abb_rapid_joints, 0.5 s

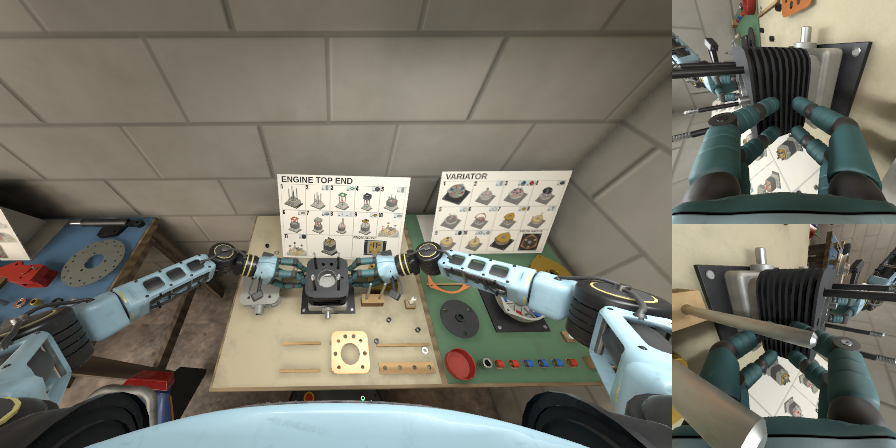R joints 46 46 -87 85 -39 38 76, 419 -52 909, 0 88 -47, 0 47 88, 13, tips 18 -16 131, 19 13 129, -19 12 129, -19 -16 131. L joints 32 50 -67 84 -49 49 78, 416 103 908, 0 -88 -47, 0 47 -88, 12, tips 19 16 131, 19 -13 130, -19 -12 130, -19 16 131. Torso joints 833. Base. Head 0 52. Camera 128 0 1527, 62 0 -78, 0 -100 0
T_ROB_R: MoveAbsJ [46.0,46.4,-86.6,85.3,-39.0,38.0,76.4], vmax, fine, tool0;
T_ROB_R: g_MoveTo 12.8;
T_ROB_R: Set_thumb [18.4,-16.4,131.4];
T_ROB_R: Set_index [18.6,12.6,129.1];
T_ROB_R: Set_middle [-18.6,12.2,129.4];
T_ROB_R: Set_ring [-18.6,-15.6,131.1];
T_ROB_L: MoveAbsJ [32.5,49.9,-67.4,83.9,-48.9,49.0,78.2], vmax, fine, tool0;
T_ROB_L: g_MoveTo 12.1;
T_ROB_L: Set_thumb [19.0,15.7,130.7];
T_ROB_L: Set_index [18.6,-12.6,129.7];
T_ROB_L: Set_middle [-18.6,-12.3,129.7];
T_ROB_L: Set_ring [-18.6,16.4,131.1];
Set_torso [833.1];
Set_base [0.0,0.0,0.0];
Set_head [-0.1,51.6];

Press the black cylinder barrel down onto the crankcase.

T_ROB_R: MoveAbsJ [46.5,45.9,-87.0,85.7,-39.4,37.3,77.3], vmax, fine, tool0;
T_ROB_R: g_MoveTo 17.5;
T_ROB_R: Set_thumb [18.4,-17.0,131.5];
T_ROB_R: Set_index [18.6,17.4,131.9];
T_ROB_R: Set_middle [-18.6,17.2,131.4];
T_ROB_R: Set_ring [-18.6,-16.2,131.2];
T_ROB_L: MoveAbsJ [32.8,49.5,-67.8,84.5,-49.5,48.3,79.1], vmax, fine, tool0;
T_ROB_L: g_MoveTo 15.9;
T_ROB_L: Set_thumb [19.0,15.6,130.8];
T_ROB_L: Set_index [18.6,-16.5,131.4];
T_ROB_L: Set_middle [-18.6,-16.9,131.3];
T_ROB_L: Set_ring [-18.6,17.0,131.0];
Set_base [0.1,0.0,0.0];
